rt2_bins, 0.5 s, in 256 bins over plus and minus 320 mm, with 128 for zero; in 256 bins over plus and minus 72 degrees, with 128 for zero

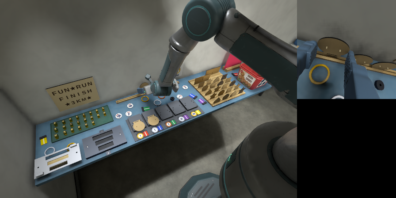R 730 -51 63, 70 -32 -64, -34 -94 9, 60. Base. Camera 195 440 733, 51 -46 -73, -67 -74 0

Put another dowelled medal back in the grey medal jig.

0 110 135 140 85 163 175 102 128 128 128
